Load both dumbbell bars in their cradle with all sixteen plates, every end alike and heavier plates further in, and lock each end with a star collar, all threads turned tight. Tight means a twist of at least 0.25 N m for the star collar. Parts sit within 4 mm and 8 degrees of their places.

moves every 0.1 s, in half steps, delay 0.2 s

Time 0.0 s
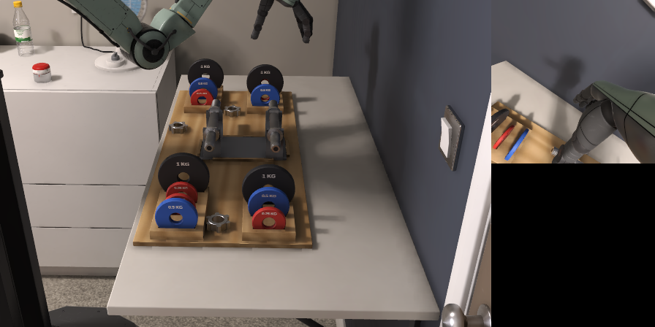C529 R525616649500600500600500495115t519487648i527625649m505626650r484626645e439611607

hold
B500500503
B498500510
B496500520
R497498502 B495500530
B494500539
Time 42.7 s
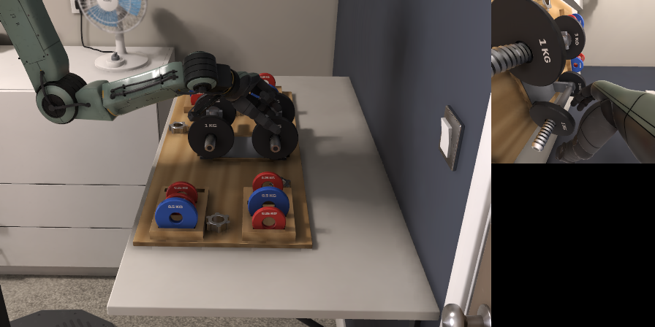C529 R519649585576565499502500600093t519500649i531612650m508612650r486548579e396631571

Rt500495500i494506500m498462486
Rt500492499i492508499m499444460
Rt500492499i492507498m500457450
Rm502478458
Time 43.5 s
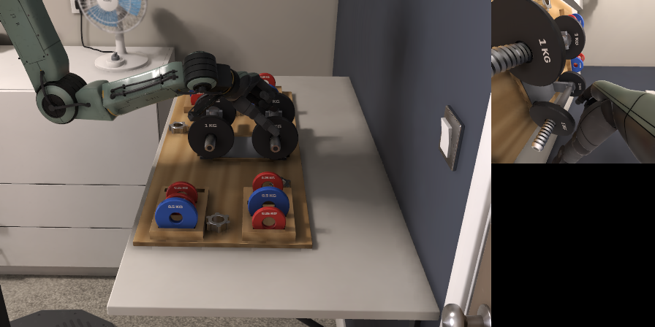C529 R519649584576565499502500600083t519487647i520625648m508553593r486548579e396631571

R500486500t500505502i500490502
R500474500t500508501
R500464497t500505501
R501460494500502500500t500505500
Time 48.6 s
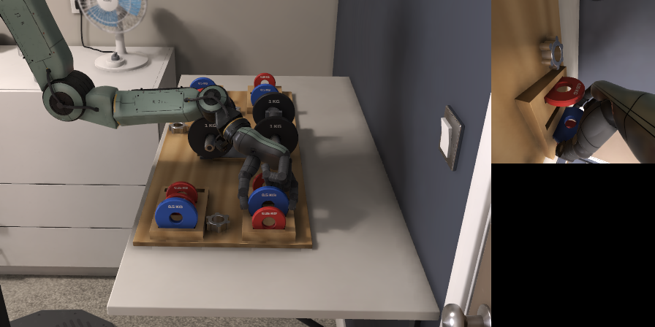C529 R514667519498558418600501498053t521506649i521604650m508552585r486548575e399630573

R496432534
R495434561m500500496r500501497
R492440580499500498500
R489446593m500501497r500501497
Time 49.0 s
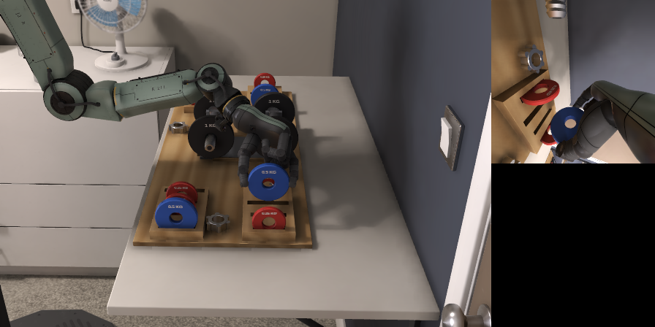C529 R514654524499558418600500499053t521506649i521604650m508552580r486549572e399630574

R487452600
R488458601500502500500
R488464604m500501499r500502499
R488470607499502498500
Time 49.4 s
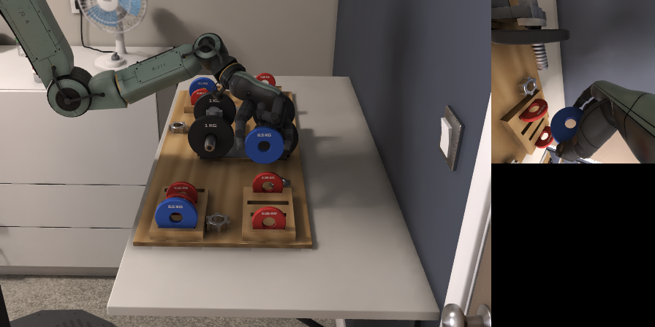C529 R512643544500557418600499499054t521506649i521604650m508553577r486550568e399630580

R488474607
R486478608
R486482608502500499500
R486486608
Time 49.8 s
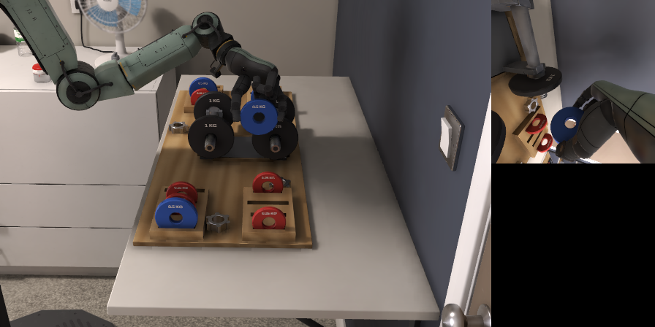C529 R510638565500557418600498499054t521506649i521604650m508554576r486552568e401629587

R485490609
R485492609499502498500
R483496608
R482502609502500499500
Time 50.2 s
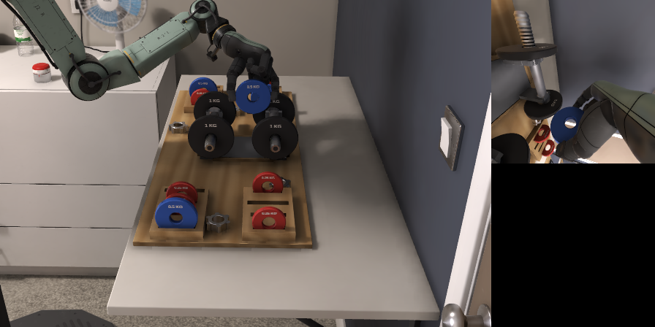C529 R506635592501557418600497499054t521506649i521604650m508554576r486552568e403627596

R481506607
R479510606
R475516604502500499500
R471522602
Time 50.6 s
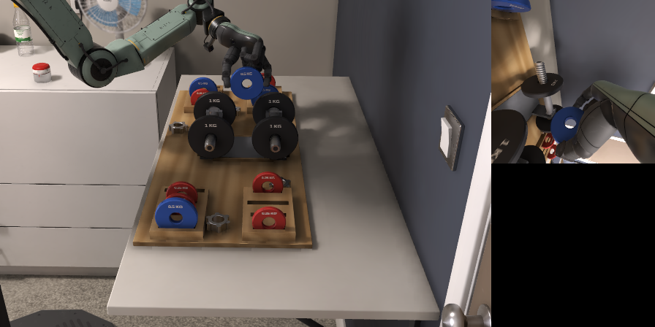C529 R503636613501557418600495499054t521506649i521604650m508554576r486552568e406623607

R468530597502500499500
R463540588
R458550569502500499500
R454554545
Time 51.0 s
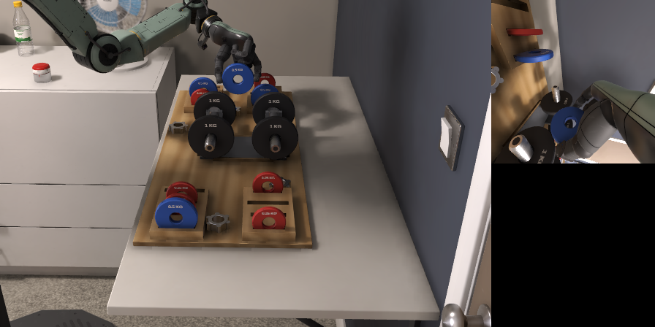C529 R496642638502557418600494498054t521506649i521604650m508554576r486552568e406618619

R452558517
R453558499
R467542491500500500500
R480524491
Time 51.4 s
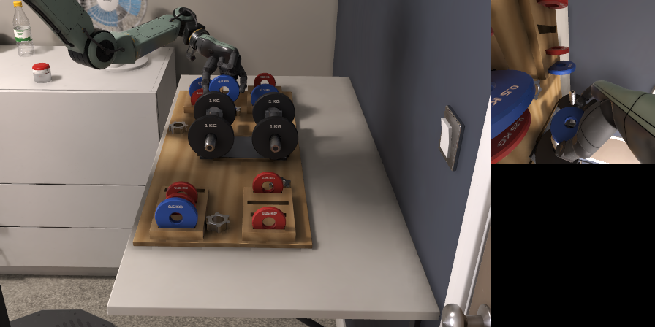C529 R485655647502557418600493498054t521506649i521604650m508554576r486552568e402617623

R491510495
hold
R500498500
hold
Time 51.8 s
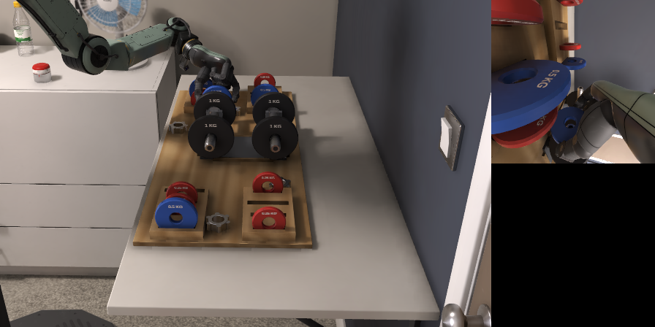C529 R481661645503557418600493498054t521505649i521604650m508554576r486552568e399620621

hold
R498496491
R498496481
R500498477
R499498480
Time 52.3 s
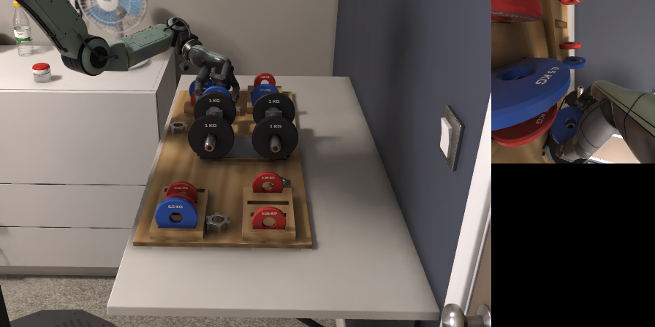C529 R481661644502557418600493498054t521505649i521604650m508554576r486552568e399620620

R498496488
hold
hold
R500498490
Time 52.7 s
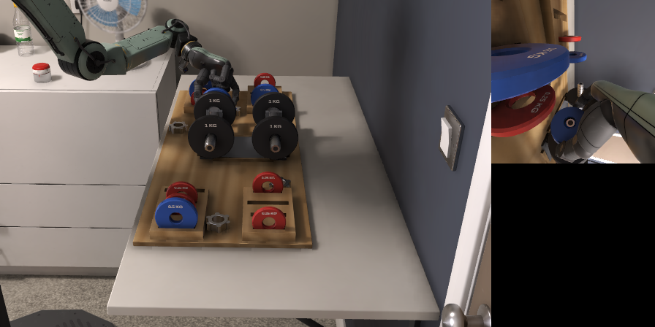C529 R481661640502557418600493498054t521505649i521604650m508554576r486552568e397622617

R500498477
R499498463
R499496457
R498498466
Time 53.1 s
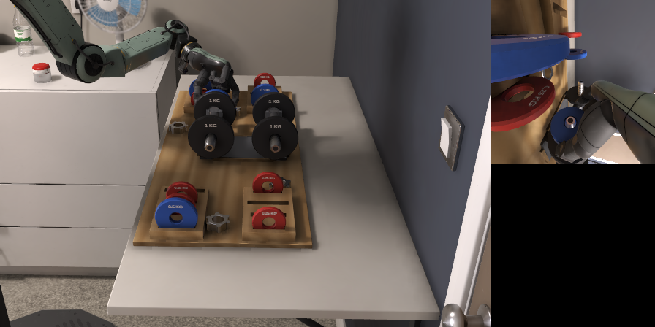C529 R481661638502557418600493498054t521505649i521604650m508554576r486552568e396623615

R498498478
R500498490
hold
hold
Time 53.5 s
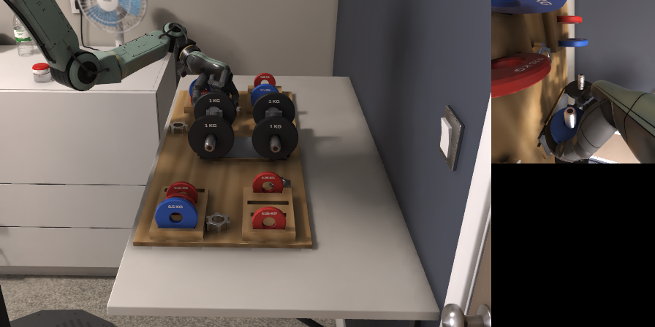C529 R481661630502557418600493498054t521505649i521604650m508554576r486552568e394626609

hold
R498498501t499516500i500484500
Rt500501500i500500501
R500498503t500499500i500501500
hold
R500498503t500499500i500500499
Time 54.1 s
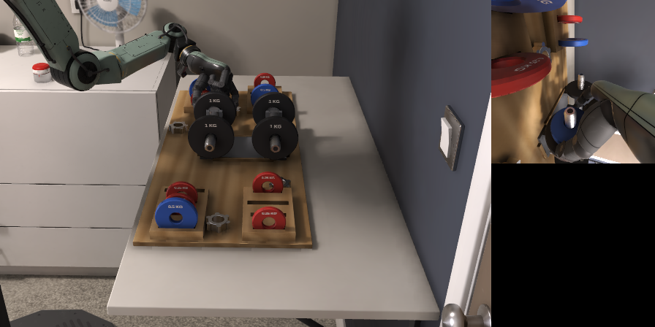C529 R481661630502557418600493498056t521505649i521605650m508554576r486552568e394626609

R499498506i500501500
R500494513t500496500i500505500m500500501r500500501
R499490524t499492500i499510500m500499506r500498505
R495484542503500500500t499494500i499508500m500498509r500499506
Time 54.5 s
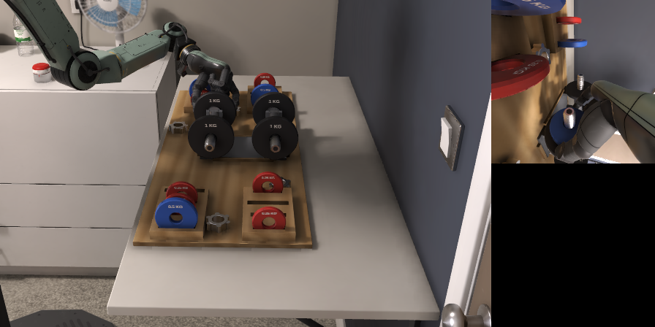C529 R481660631502557418600493498059t521502649i521607650m508554576r486552568e394626610

R491480563t499498500i499504500m500498509r500499506
R485480581504500502500m500500507r500499506
R478486591508500504500r500498505
R476492596511500504500m500501503r500498504
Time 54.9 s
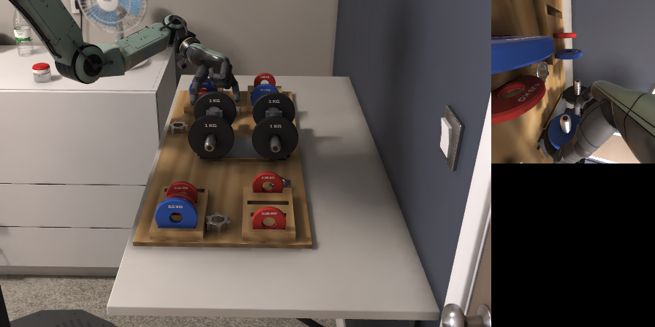C529 R480657640503558419600493498069t520495649i520616650m508552585r486551574e397623616

R473496595511500504500i500499500
R472504594512500506500
R473512591512500506500
R479520576512500506500
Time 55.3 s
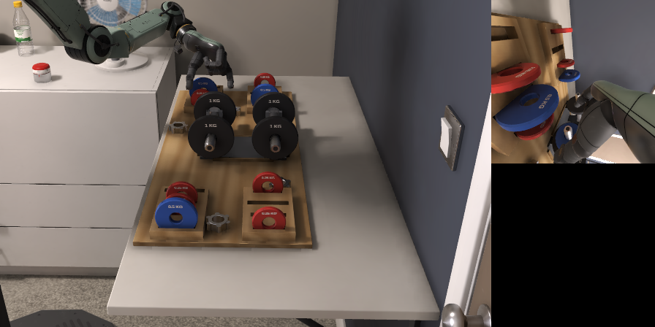C529 R475655661501563422600496498069t520496649i520616650m508553589r486548579e399614630

R485530558511500504500
R492538535
R497538512
R500534503
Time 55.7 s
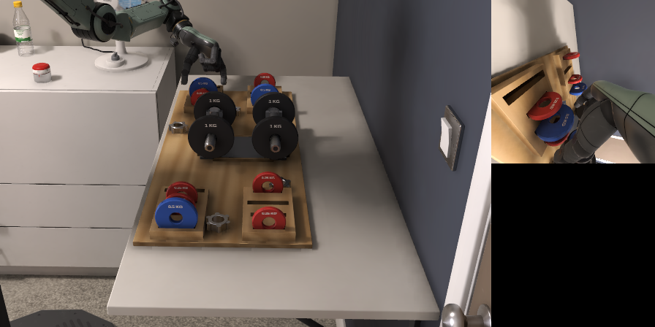C529 R470660679499569427600500498068t520496649i520615650m508553589r486548579e401604643

R501526502
R501514502
hold
hold
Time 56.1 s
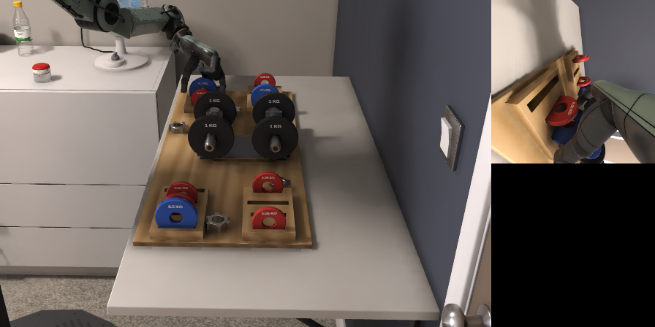C529 R469668680498569428600500498068t520496649i520615650m508553589r486548579e402599646

hold
Rt500502500i500498500
Rt500505500i500495500
Ri499495500
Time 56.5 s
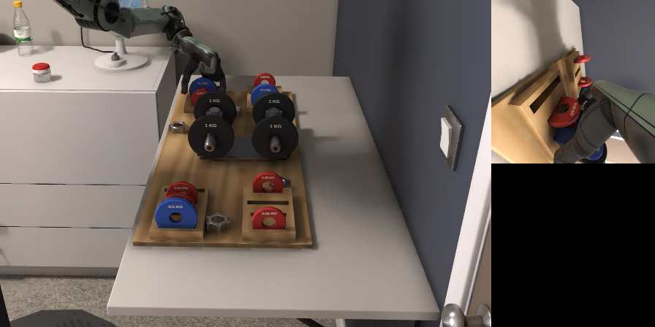C529 R469668681499570428600500498068t520496649i520615650m508553589r486548579e402599646

Rt499505500i499495500
Rt500505500i500495500
Ri500495500
Rt500499500i500495500
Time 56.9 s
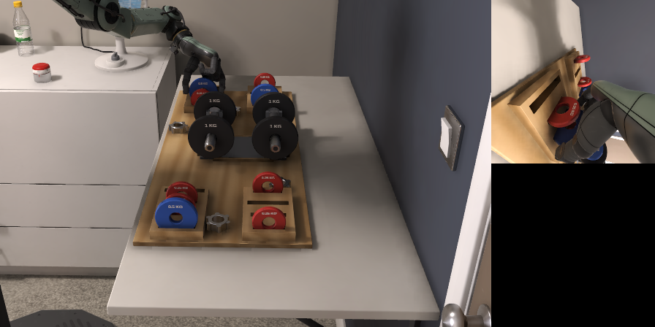C529 R469668681499570428600500498059t520502649i519608650m508553589r486548579e402599646

Rt500505500i501495500
Rt500517500i501484500m500500497r500500498
Rt501529499i502474499m500500496r500500496
R500498500t501532498i502470498
R500488500t501533497i503469496m500500496r500500496
R502474499i503469496m500500496r500500497
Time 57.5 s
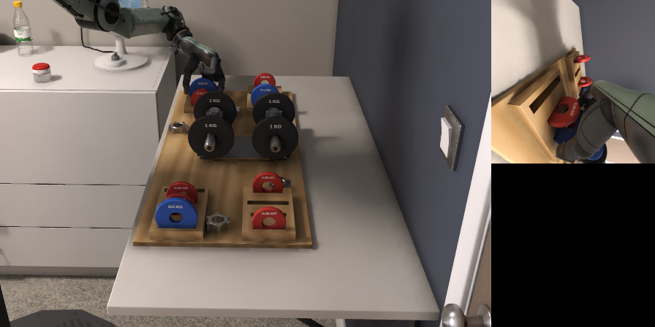C529 R469668681499570428600500498055t520505649i519604650m508553587r486548577e402599646

R502456499m500500496r500500497
R505444496m500500496r500501497
R521446491500500497500
R542456482498500494500m500500497r500501497
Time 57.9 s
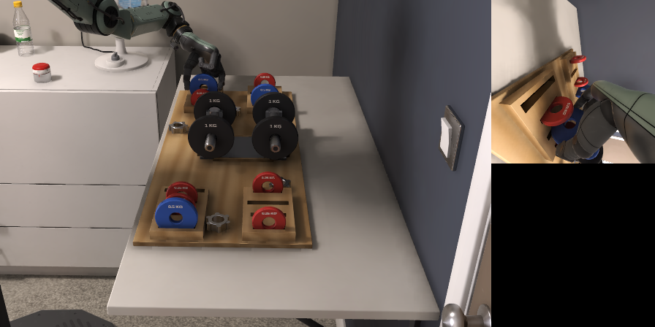C529 R470663681499570428600500498054t521505649i520604650m508553582r487548573e401602644

R562468466498500491500m500500497r500501497
R578476453500500490500
R581490441500500490500m500501498r500502498
R580498437500498490500
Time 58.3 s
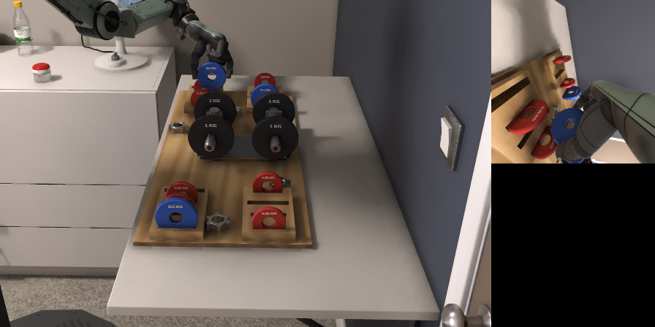C529 R479654676502570428600496498054t521505649i520604650m508553578r486550569e404604641

R579508435498498491500
R580514437498500491500
R580518439499500493500
R579520442501498494500
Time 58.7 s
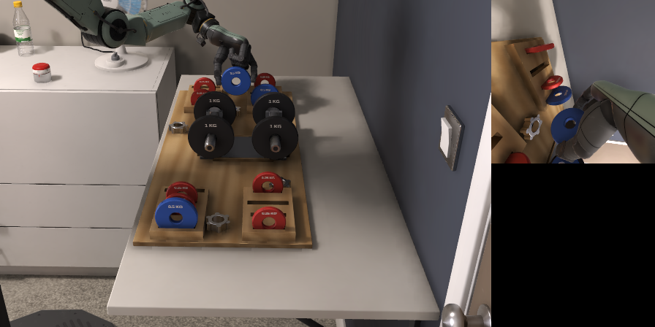C529 R497654662506569428599489498054t521505649i520604650m508554576r486552567e410607633

R573518447501498494500
R561516454
R542512469
R524506486
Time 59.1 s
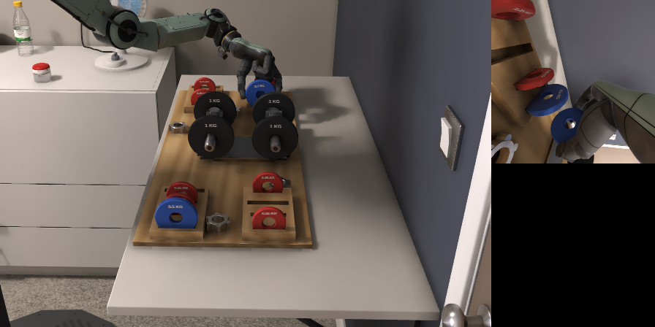C529 R515658649509568428599486498054t521505649i520604650m508554576r486552567e419605628

R511500494
hold
R500496500
hold
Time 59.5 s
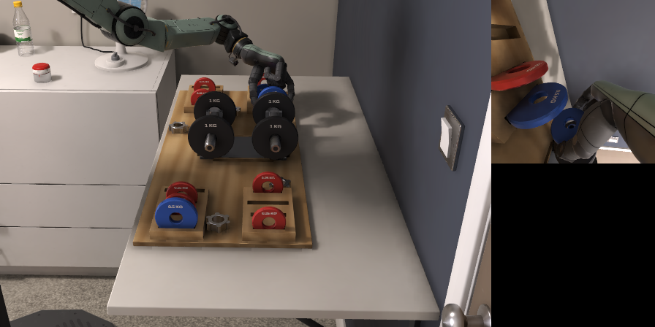C529 R521660644509569428599485498054t521505649i520604650m508554576r486552567e423603627

hold
R498498501
R498498501
Rt499532497
R499496496
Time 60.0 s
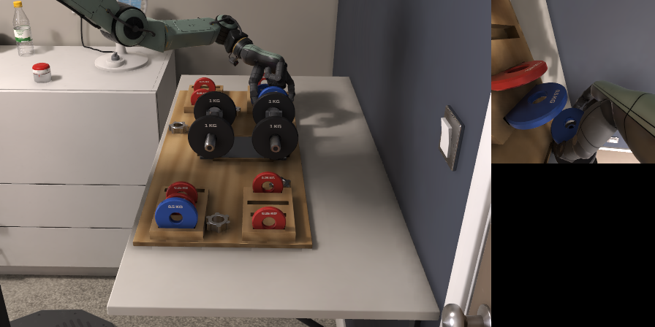C529 R521660644510569428599485499054t521505649i520604650m508554576r486552567e423603627

R498498488
R496498482
R497498480
R499496486
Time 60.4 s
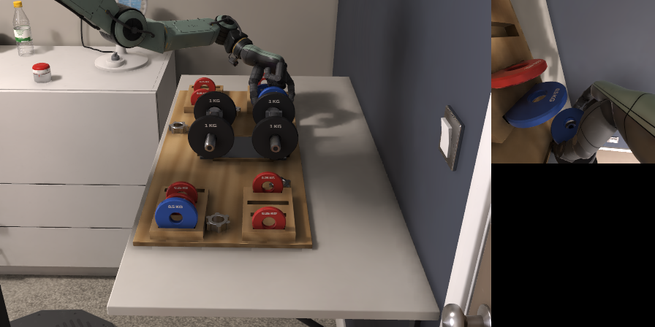C529 R521661643510569428599485499054t521505649i520604650m508554576r486552567e422604626

R499498493
hold
hold
R498498491
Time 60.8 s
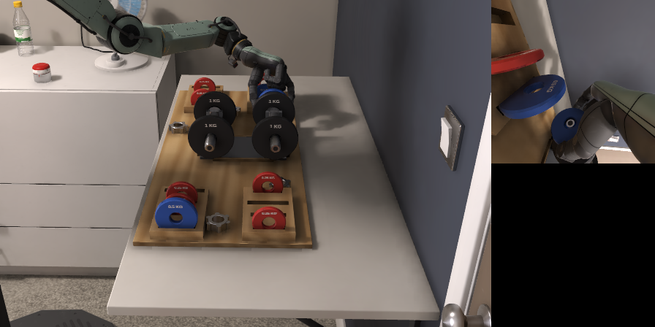C529 R521661640510569428599485499054t520505649i520604650m508554576r486552567e421607623

R498498478
R499498463
R499498457
R498498466
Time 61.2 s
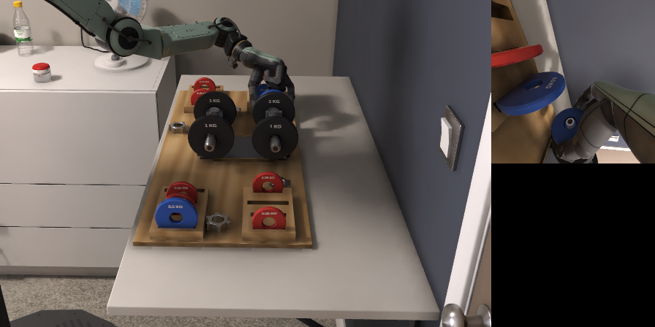C529 R521661638510569428599485499054t520505649i520604650m508554576r486552567e420608622

R498498478
R500498490
hold
hold
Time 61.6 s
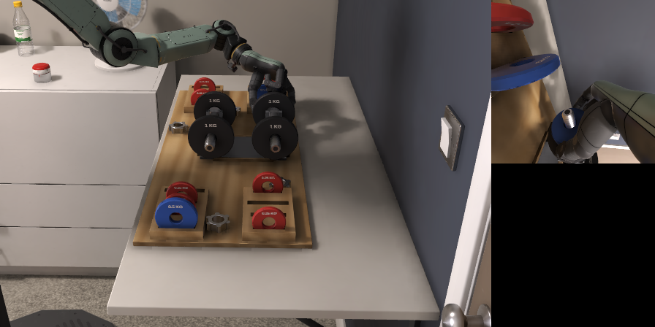C529 R521661630510569428599485499054t520505649i520604650m508554576r486552567e417613616

Rt499516500i501484500
Rt501500500i500499500
R498498501t500499500i500501500
R500498503
R500498503t499500500i500501500
R499498506t499500500
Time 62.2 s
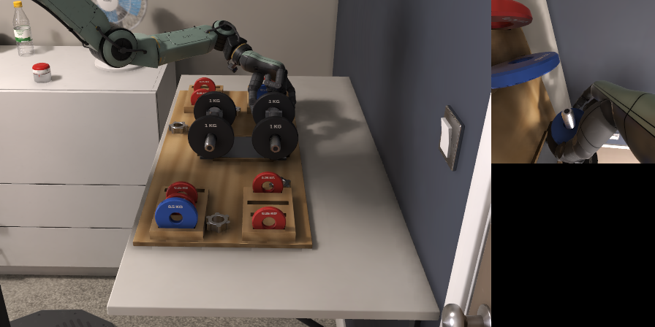C529 R521661630510569428599485499057t521503649i520606650m508554576r486552567e417613616

R498494514t500496500i500505500m500500501r500500501
R496488524t500492500i500509500m500499506r500498505
R480484539498500501500t500493500m500500507r500497508
R461480554498500504500t500498500m500500507r500497508
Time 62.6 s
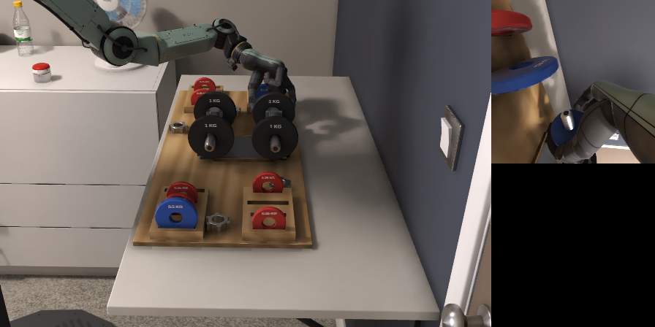C529 R521659632510569428599485499062t520500649i520609650m508554577r486552568e418612617

R440480563497500505500m500500507r500499506
R425484563495502507500t500502500m500499506r500500504
R416490559493502508500r500500503
R414496556495502509500
